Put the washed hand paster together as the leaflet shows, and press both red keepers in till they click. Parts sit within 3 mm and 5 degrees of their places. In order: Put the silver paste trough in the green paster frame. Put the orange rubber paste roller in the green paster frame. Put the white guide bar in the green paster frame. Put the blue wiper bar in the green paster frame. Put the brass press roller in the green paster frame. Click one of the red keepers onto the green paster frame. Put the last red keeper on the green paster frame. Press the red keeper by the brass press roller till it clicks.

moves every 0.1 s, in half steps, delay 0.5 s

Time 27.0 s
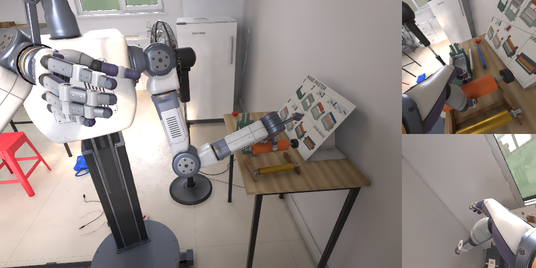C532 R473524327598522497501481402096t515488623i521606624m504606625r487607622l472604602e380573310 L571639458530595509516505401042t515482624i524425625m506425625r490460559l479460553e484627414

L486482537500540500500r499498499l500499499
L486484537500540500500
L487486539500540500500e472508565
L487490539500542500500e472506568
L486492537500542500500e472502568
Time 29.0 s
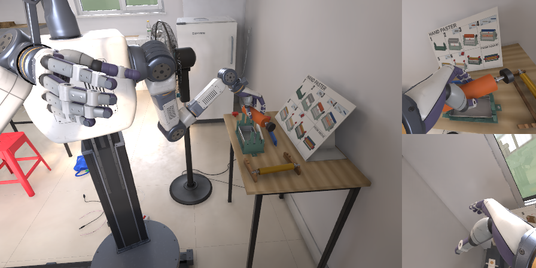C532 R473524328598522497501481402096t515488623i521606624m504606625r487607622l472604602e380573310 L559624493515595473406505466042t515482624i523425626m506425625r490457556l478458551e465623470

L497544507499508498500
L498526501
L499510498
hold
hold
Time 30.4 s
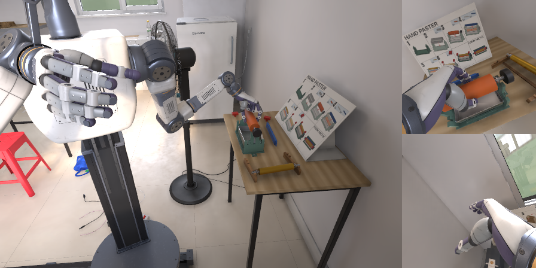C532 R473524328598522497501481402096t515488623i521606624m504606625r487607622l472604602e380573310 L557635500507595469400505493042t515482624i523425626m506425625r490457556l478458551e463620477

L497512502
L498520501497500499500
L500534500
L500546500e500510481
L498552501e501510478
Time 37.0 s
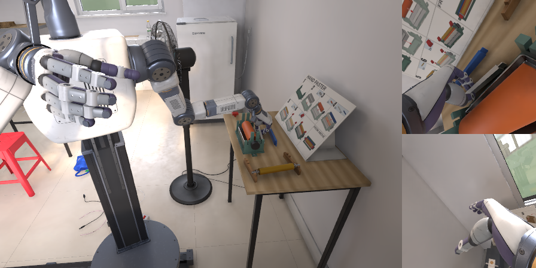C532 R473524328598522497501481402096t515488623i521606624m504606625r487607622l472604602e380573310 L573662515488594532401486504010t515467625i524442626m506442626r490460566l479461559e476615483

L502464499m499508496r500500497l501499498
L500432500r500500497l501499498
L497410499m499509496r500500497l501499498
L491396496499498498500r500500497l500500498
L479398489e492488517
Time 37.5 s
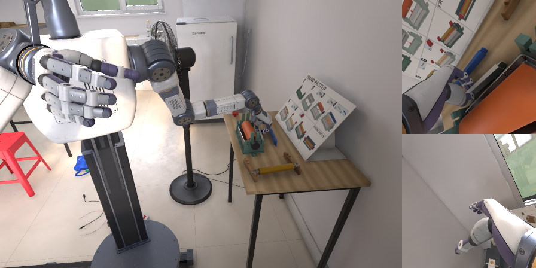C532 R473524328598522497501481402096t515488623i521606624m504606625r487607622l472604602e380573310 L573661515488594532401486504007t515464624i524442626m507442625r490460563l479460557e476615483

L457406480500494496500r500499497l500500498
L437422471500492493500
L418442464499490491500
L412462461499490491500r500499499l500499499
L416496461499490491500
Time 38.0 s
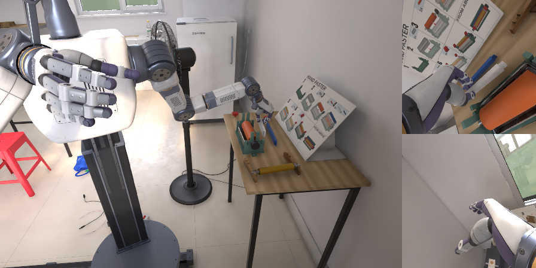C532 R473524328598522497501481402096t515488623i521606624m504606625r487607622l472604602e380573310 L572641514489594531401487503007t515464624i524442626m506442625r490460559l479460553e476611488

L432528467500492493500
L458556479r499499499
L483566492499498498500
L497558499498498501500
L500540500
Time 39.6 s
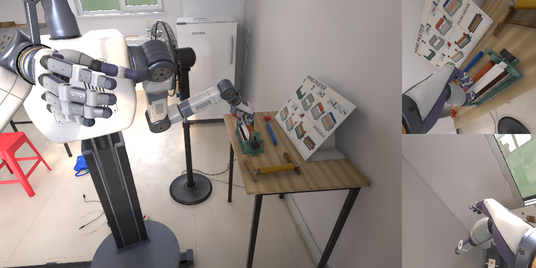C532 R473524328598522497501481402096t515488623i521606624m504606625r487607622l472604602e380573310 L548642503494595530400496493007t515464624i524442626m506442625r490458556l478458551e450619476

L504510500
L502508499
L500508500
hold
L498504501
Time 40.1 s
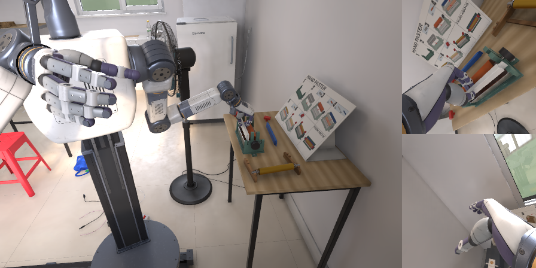C532 R473524328598522497501481402096t515488623i521606624m504606625r487607622l472604602e380573310 L549644504495596529400496494007t515464624i524442626m506442625r490458556l478458551e450619476

L500502500
hold
L500500500
hold
hold
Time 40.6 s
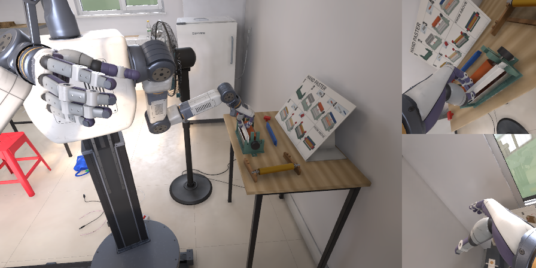C532 R473524328598522497501481402096t515488623i521606624m504606625r487607622l472604602e380573310 L549646504495596529400496494007t515464624i524442626m506442625r490458556l478458551e450619475

Lt501491497i499505498m500505498
L500498500t499500500i500501500m500501500
Lt500502500i500498500m500498500
L500494500t500501500i500499500m500499500
L503480501t500502500i500497500m500497500
L514468503499502498500t500507500i500492500m500493500r500501502l500501501
L549476507500504496500m500493500r500501504
L587494511500504493500l501502505e576502511
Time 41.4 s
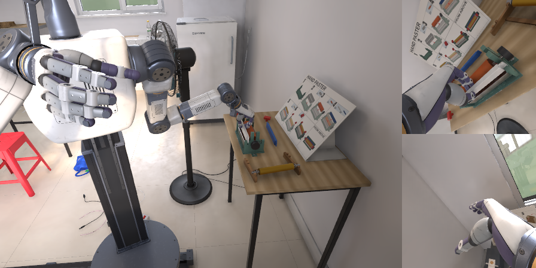C532 R473524328598522497501481402096t515488623i521606624m504606625r487607622l472604602e380573310 L549646504495596529400496494009t515466625i524442626m507442626r490458556l478458551e450619475

L613512514502504492500r500501506l501501504
L618518515504504491500
L617520516504506491500r500501505l500500502
L608524517504506491500r500500502
L584542520502504492500r500500502l500500502
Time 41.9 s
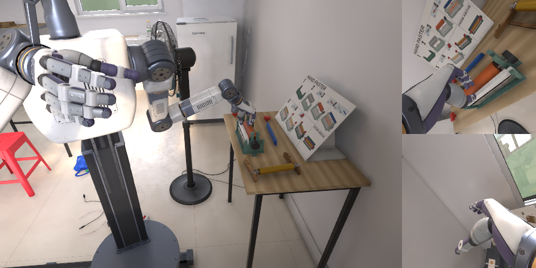C532 R473524328598522497501481402096t515488623i521606624m504606625r487607622l472604602e380573310 L555641505497596529400498496023t515472624i524434626m507434626r490459559l478459552e458619478

L554560522501502494500
L526560519l500500502
L509542514l501500501
L501522509
L499508503
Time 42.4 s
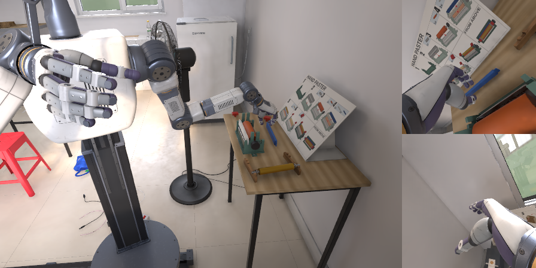C532 R473524328598522497501481402096t515488623i521606624m504606625r487607622l472604602e380573310 L580645508504595530400504499025t515473624i524433626m507433626r490460565l478460557e476617480

hold
hold
hold
hold
L499510503
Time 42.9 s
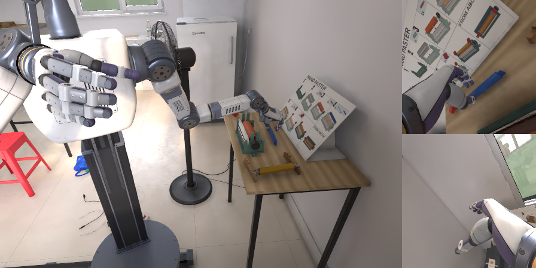C532 R473524328598522497501481402096t515488623i521606624m504606625r487607622l472604602e380573310 L588657512506595531400507500025t515473624i524433626m507433626r490460566l479460559e481617479

L500518507
L500526507
L503524508501500497500
L502518506
L500514504
hold
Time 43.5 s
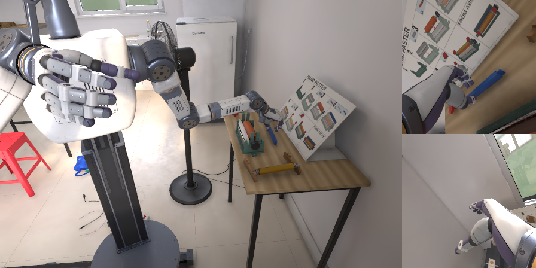C532 R473524328598522497501481402096t515488623i521606624m504606625r487607622l472604602e380573310 L587658513506595531400507500025t515473624i524433626m507433626r490460566l479460559e481617479

hold
hold
Lt500495500i500507500m500506500
hold
Lt500495500i500508499m500506499
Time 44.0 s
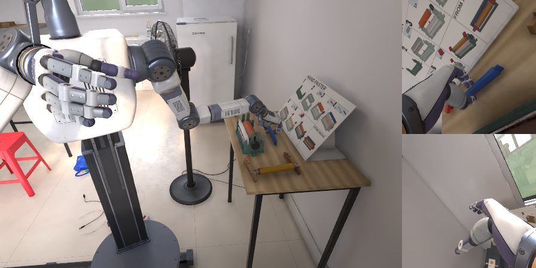C532 R473524328598522497501481402096t515488623i521606624m504606625r487607622l472604602e380573310 L588662514508595531400508500025t515473624i524433626m507433626r490460566l479460559e482617478

Lt500495500i500508499m500506499
Lt500496500m500506500
Lt500495500i500502500
Lt501496499i499502499m500501499
Lt501489496i498505498m499504497r500500498l500500499
Lt502482494i498509497m499507496r500500497l500500497
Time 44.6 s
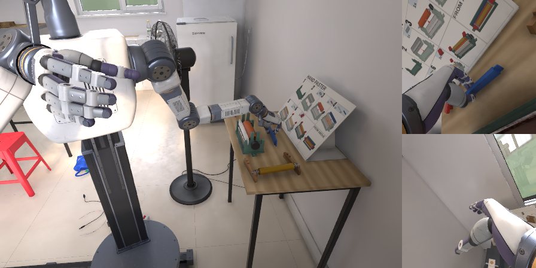C532 R473524328598522497501481402096t515488623i521606624m504606625r487607622l472604602e380573310 L588662514508595531400508500011t515467624i524442625m507441625r490460566l479460559e482617478

Lt502481493i498510496m499508496
L500492500m499509496r500500497l501500498
L500476500i498510496r500500497l501499498
L493452497l501499498
L479430489r500500497l500500498e483500506
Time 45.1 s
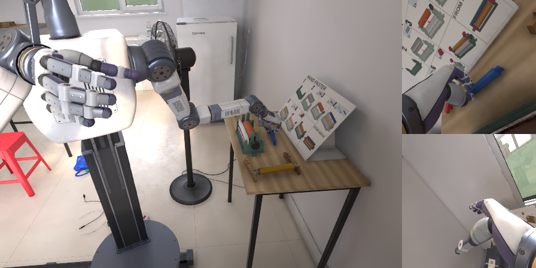C532 R473524328598522497501481402096t515488623i521606624m504606625r487607622l472604602e380573310 L588662514508595531400508500008t515466624i523443625m506443625r490460564l479460558e482617478

L458424479500498500500l500500498
L438430468500494500500r500499497l500500498
L422444462499492503500
L418450460r500499498l500499498
L424462463498494501500
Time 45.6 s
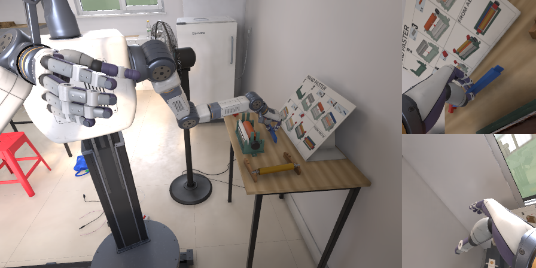C532 R473524328598522497501481402096t515488623i521606624m504606625r487607622l472604602e380573310 L586655513508595531400508500007t515465624i523444625m505443625r490460561l479460554e480617479

L438478468
L458498479500496500500r500499499
L481512488
L495518496
Lt501482494r499498499
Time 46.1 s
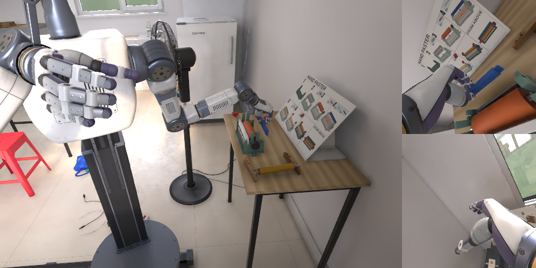C532 R473524328598522497501481402096t515488623i521606624m504606625r487607622l472604602e380573310 L569640505506595531400508496007t515465624i523444625m505443625r490459557l478459551e465620477

hold
hold
L498504501
L498508501498498501500
L500512500
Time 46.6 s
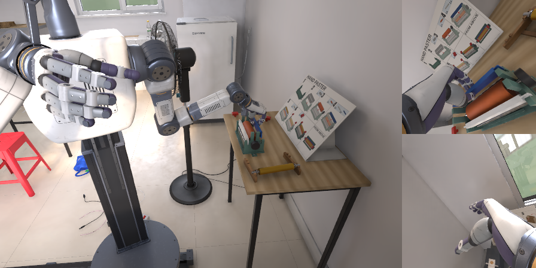C532 R473524328598522497501481402096t515488623i521606624m504606625r487607622l472604602e380573310 L564642502506595531400508494007t514465624i523444625m505443625r490458556l478458551e460621474

L503510501
L503510501
L503510501
L502510499
L500510500
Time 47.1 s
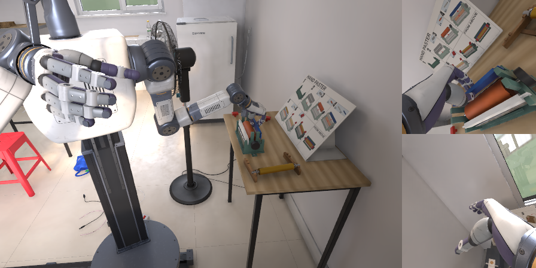C532 R473524328598522497501481402096t515488623i521606624m504606625r487607622l472604602e380573310 L564643502505595531401507493007t514465624i523444625m505443625r490457556l478458551e460621473

L498510501
L498508501
hold
hold
hold
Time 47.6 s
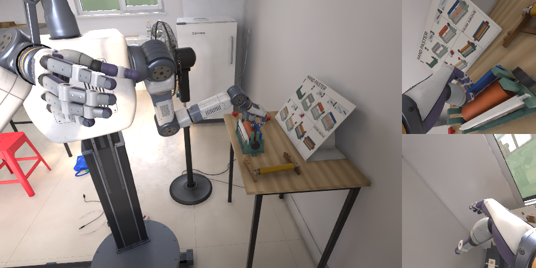C532 R473524328598522497501481402096t515488623i521606624m504606625r487607622l472604602e380573310 L564646502505595531401507493007t514465624i523444625m505443625r490457556l478458551e460622473

hold
L500490500
L499480498
L502472499502500499500
L502476499
L502484499
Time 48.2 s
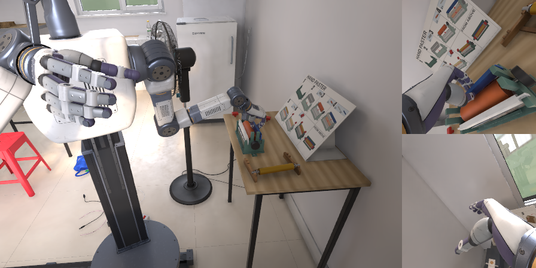C532 R473524328598522497501481402096t515488623i521606624m504606625r487607622l472604602e380573310 L564647502505595531401507493007t514465624i523444625m505443625r490457556l478458551e460622473

L500492500
L500498500
hold
hold
hold
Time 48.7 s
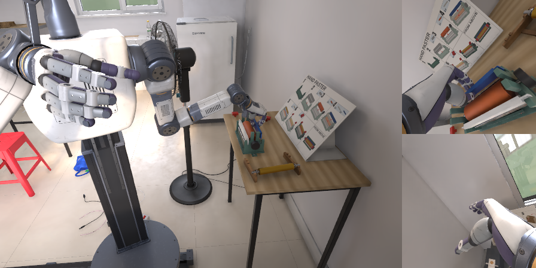C532 R473524328598522497501481402096t515488623i521606624m504606625r487607622l472604602e380573310 L564642502505595531401508493007t514465624i523444625m505443625r490457556l478458551e460621474

hold
hold
L501500502
hold
L500500500
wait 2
L499504498504498500500
L496508498507494500500
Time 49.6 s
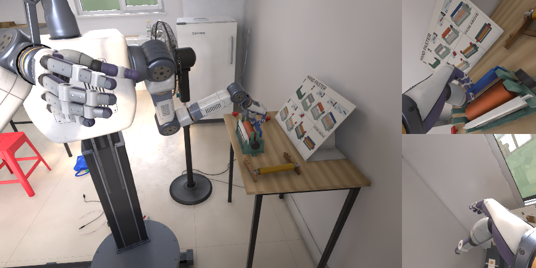C532 R473524328598522497501481402096t515488623i521606624m504606625r487607622l472604602e380573310 L564642502505595531401508493007t514465624i523444625m505443625r490457556l478458551e460621474

L498508497507494500500
L499504498
L500506500
L501510502m500510495
L503512501
L504510500
L502508499
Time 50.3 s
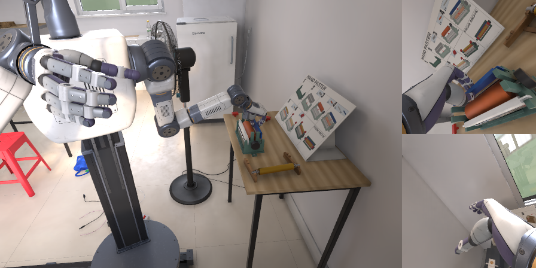C532 R473524327598522497501481402096t515488623i521606624m504606625r487607622l472604602e380573310 L564643502504594535401508491007t514465624i523444625m505443625r490457556l478458551e460622472

L500510500
L498510501
L500508500
hold
hold
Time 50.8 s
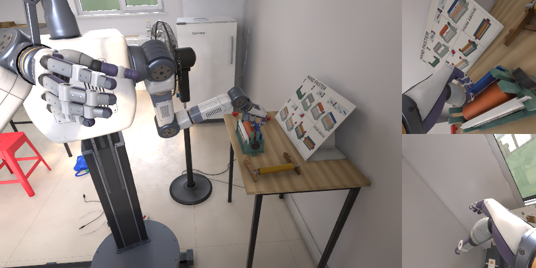C532 R473524328598522497501481402096t515488623i521606624m504606625r487607622l472604602e380573310 L564645502504594535401508491007t514465624i523444625m506443625r490457556l478458551e460623471

hold
Lt501491498i499505499m500505498
L498498501t501500500i500501500m500501500
Lt500502500i500498500m500498500
L498496501t500504500i500496500m500496500
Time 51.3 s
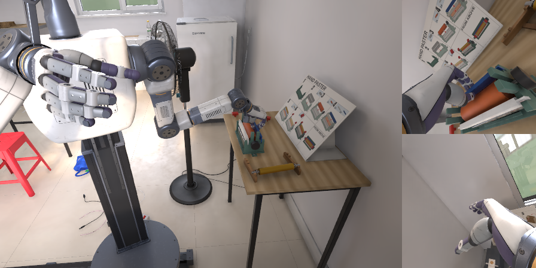C532 R473524328598522497501481402096t515488623i521606624m504606625r487607622l472604602e380573310 L564647502504594535401508491007t514465624i523444625m506443625r490457556l478458551e460623471

L499482498t500505500i500496500m500496500
L500460500m500497500
L500426500t500502500i500497500r500501502l500501501
L501402497500504500500t501503500i500494500m500495500r500502504l500501504
L501404478500516500500t501511500i500486500m500487500r501503505l500501503e524482534
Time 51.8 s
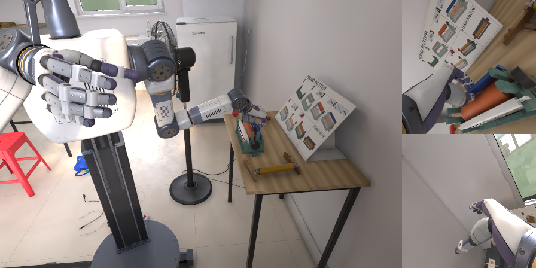C532 R473524328598522497501481402096t515488623i521606624m504606625r487607622l472604602e380573310 L564646502504594535401508491011t514467624i524441626m506440626r490457556l478458551e460623471

L502426458499528503500r500501506l501501505
L504462446499536503500r500500504
L504488443498538501500r500500504l500500503
L503508441498540501500l500500502
L502518440498540501500r500500502
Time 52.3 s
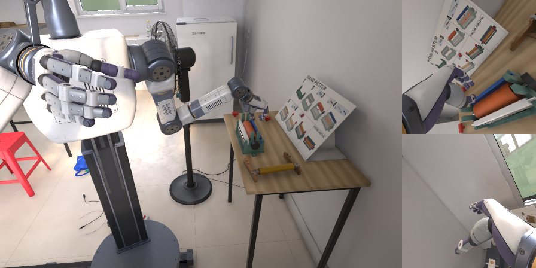C532 R473524328598522497501481402096t515488623i521606624m504606625r487607622l472604602e380573310 L564629500506594535400508494027t514474625i524432626m506432626r490459560l478460554e464620477

L504524439498542501500r500500501
L502528440498540501500l501500501
L503528441498540501500
L503528441498540501500l500501501
L503528441498542501500
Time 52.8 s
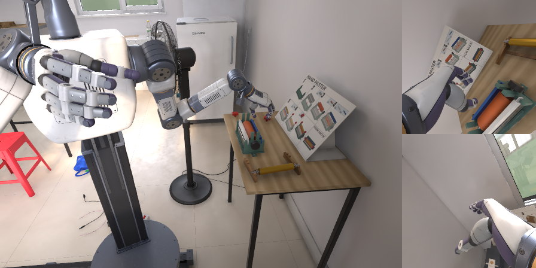C532 R473524328598522497501481402096t515488623i521606624m504606625r487607622l472604602e380573310 L565626486515594531404507526042t515482624i524425626m506425626r490460565l478460558e462617481

L503530441501542502500
L505528440500540500500e510496505
L505528440498540501500e517498504
L505528440498540501500e519496504
L503528441499540503500e524494508
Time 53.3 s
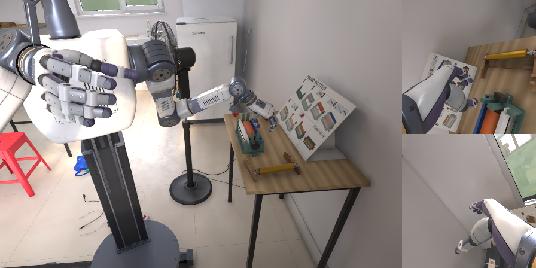C532 R473524328598522497501481402096t515488623i521606624m504606625r487607622l472604602e380573310 L566633471524594524418506557042t515482624i524425626m506425626r490460566l478461560e461616483

L503528441498540501500e526494507
L503528441498542501500e531496504
L504528443498542501500
L504528443498540501500
L507530448498536501500
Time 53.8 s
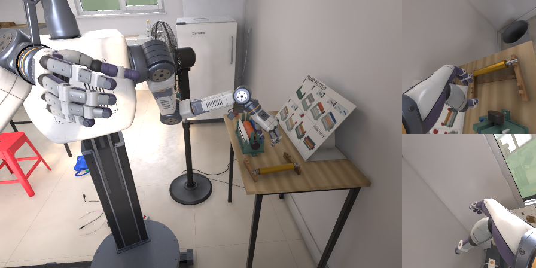C532 R473524328598522497501481402096t515488623i521606624m504606625r487607622l472604602e380572310 L568640456529594515442505581042t515482624i524425626m506425626r490460566l478461560e465614485

L508532457498530501500
L509532473500518500500
L509530487500508500500
L505518497
hold
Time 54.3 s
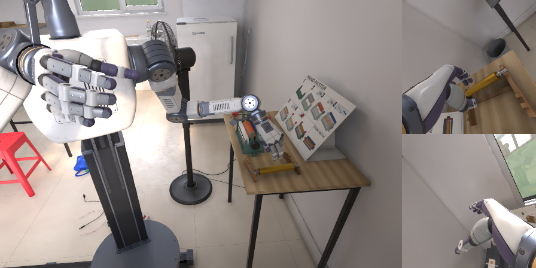C532 R473524328598522497501481402096t515488623i521606624m504606625r487607622l472604602e380573310 L569647442531595504472505596042t515482624i524425626m506425626r490460566l478461560e473614486

hold
hold
hold
L504512502
L508526505501500502500
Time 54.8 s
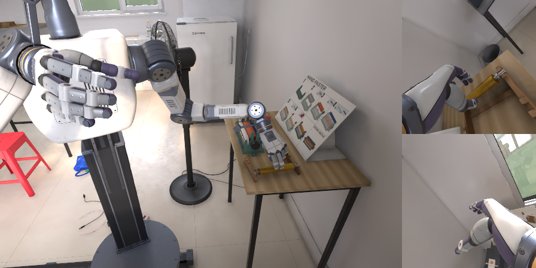C532 R473524328598522497501481402096t515488623i521606624m504606625r487607622l472604602e380573310 L571652438532595501481506598042t515482624i524425626m506425626r490460566l478461560e476614484

L509534504
L510530501
L507524500
L506518501
hold
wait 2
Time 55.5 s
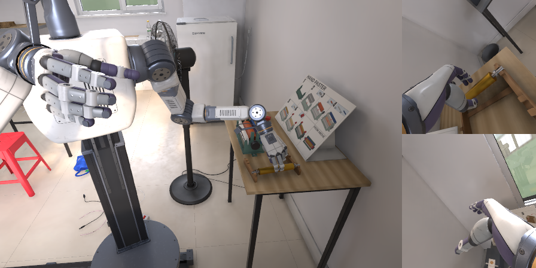C532 R473524328598522497501481402096t515488623i521606624m504606625r487607622l472604602e380573310 L572657439531595501480505598042t515482624i524425626m506425626r490460566l478461560e477615483

L500500500t500495500i500506500m500506500
hold
Lt500495500i500506500m500506500
Lt500496500i500507500m500506500
Lt500496500i500507500m500506500
Lt500496500i500504500m500501500
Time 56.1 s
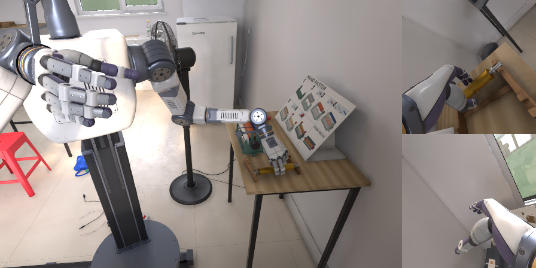C532 R473524328598522497501481402096t515488623i521606624m504606625r487607622l472604602e380573310 L573660439531595501480505598042t515482624i524425626m506425626r490460566l478461560e478615482

Lt500495500i500501499
Lt500495498i499506498m500505498
Lt501484495i498512496m500511496r500500498l501499498
Lt503474491i497518495m499516494r500500497
L500490500t503470489i498518494m499516493r500500497l501499497
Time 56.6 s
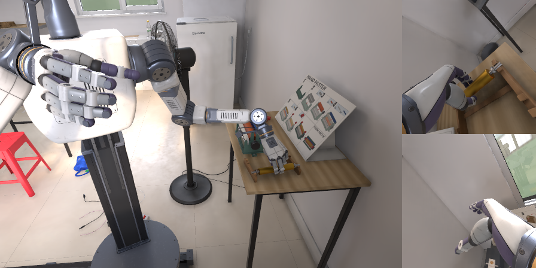C532 R473524327598522497501481402096t515488623i521606624m504606625r487607622l472604602e380573310 L573660439531595501480505598026t515475625i524434626m506433626r490460566l478461560e478615482

L500472500r500500497
L500444504499496498500m499514494r500500497l500500498
L498416511499492498500r500500497l500500498e497488518
L493408526499482498500r500500497l500500498e486488519
L486422542499472498500
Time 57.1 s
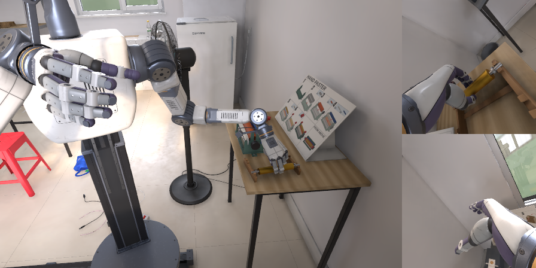C532 R473524327598522497501481402096t515488623i521606624m504606625r487607622l472604602e380573310 L573660439531595501480505598022t515473624i523436626m506435625r490460564l479460558e478615482

L482450554499464498500r500499497l500499498
L482466558499460498500
L484474557499460498500
L484480557498462497500t504469488r500499499l500499498
L484482557498462497500
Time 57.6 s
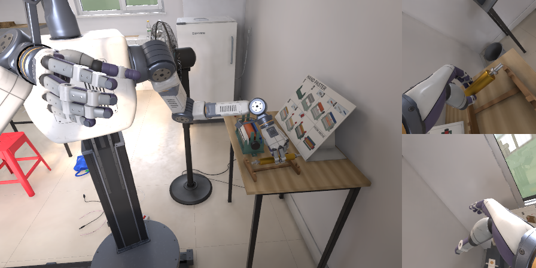C532 R473524328598522497501481402096t515488623i521606624m504606625r487607622l472604602e380572310 L572644442532595503472506596022t515473624i525437625m506436625r490460559l479460554e475613486

L485480559498460497500
L485480559499460498500r499499499e466512484
L484482557499460498500
L484482557501460497500
L484480557501462497500
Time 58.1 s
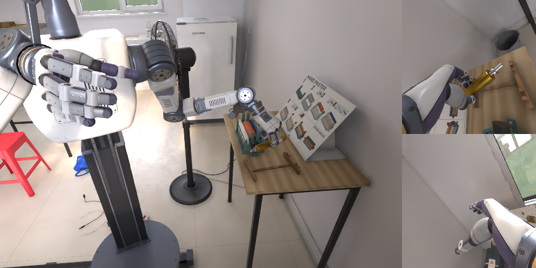C532 R473524328598522497501481402096t515488623i521606624m504606625r487607622l472604602e380573310 L568637457531594512443508582022t515473624i525437625m506436625r490458557l478459552e464613486

L484480560499462498500
L484480560498460497500
L485480559498460497500
L486480556499460498500
L484480557499462498500
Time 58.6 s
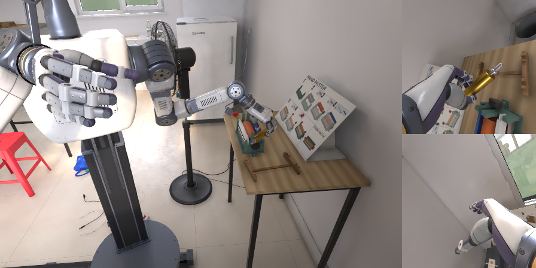C532 R473524328598522497501481402096t515488623i521606624m504606625r487607622l472604602e380573310 L564633471527594521420510559022t515473624i525437625m506436625r490458556l478458551e456616482

L484480557499462498500e502512480
L485484559501462497500e503514479
L487488558501460497500
L487506551499464498500
L490532537499474498500
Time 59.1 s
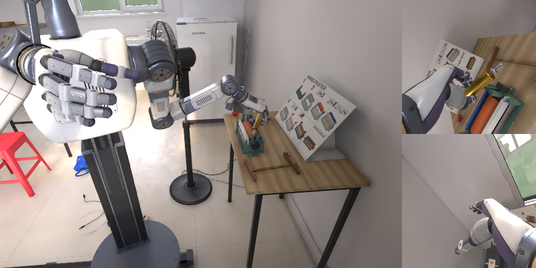C532 R473524328598522497501481402096t515488623i521606624m504606625r487607622l472604602e380573310 L560628486521594527405513529022t515473624i525437625m506436625r490458556l478458551e453618479

L493548523500484500500
L496544509
L499526503
hold
hold
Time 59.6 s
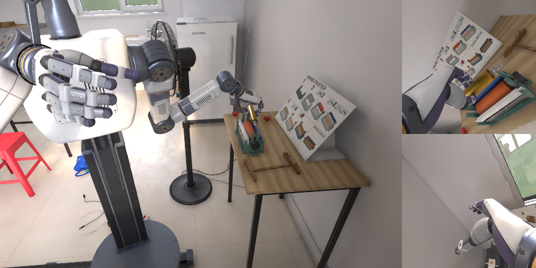C532 R473524328598522497501481402096t515488623i521606624m504606625r487607622l472604602e380573310 L557627500514594531401515498022t515473624i525437625m506436625r490458556l478458551e453621474

L499498498
hold
hold
L501502497499500498500
L502508496499498498500
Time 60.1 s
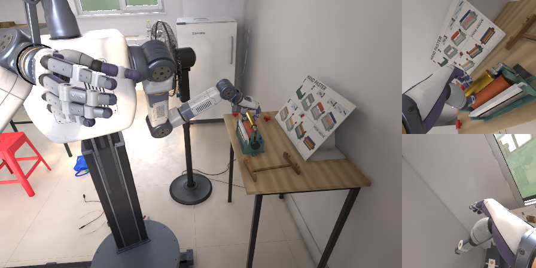C532 R473524328598522497501481402096t515488623i521606624m504606625r487607622l472604602e380573310 L556635502512594532401515494022t515473624i525437625m506436625r490458556l478458551e452622471

L502516496
L501520497
L499522498
L500520500
L500518500
L500518500
L499514498
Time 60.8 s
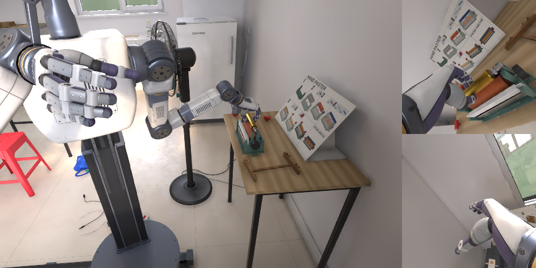C532 R473524328598522497501481402096t515488623i521606624m504606625r487607622l472604602e380573310 L557637501513594532401516493022t515473624i525437625m506436625r490458556l478458551e451623469

L499510498
L499504498
hold
L500498500
hold
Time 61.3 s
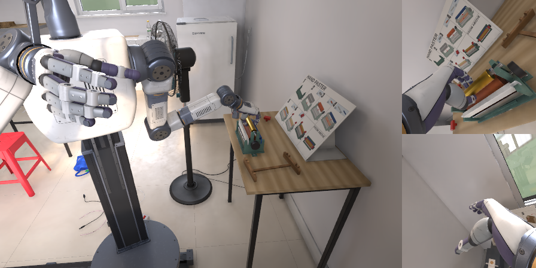C532 R473524328598522497501481402096t515488623i521606624m504606625r487607622l472604602e380573310 L557643501513594532401516493022t515473624i525437625m506436625r490458556l478458551e450623467

hold
L500500500t502484496i498509498m500507498
Lt499500500i500501500m500501500
Lt500502500i500498500m500498500
Lt500504500i500496500m500496500
Lt500505499i500491499m500493499r500501502l500501501
Lt500504500m500494500r501503503l501503503
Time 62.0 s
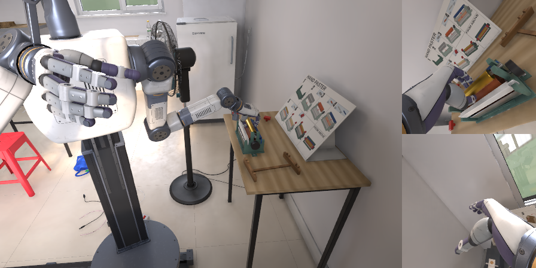C532 R473524328598522497501481402096t515488623i521606624m504606625r487607622l472604602e380573310 L557644501512594532401516493022t515473624i525437626m506436625r490458556l478458551e450624467

Lt500501500i499496500m500497500r500502506l500501504
Li499500500l500501503
L498490501r500500503l500499504
L498474501r500500502l501501504
L503448505497498499500i500499500m500499500r500500502l501501504
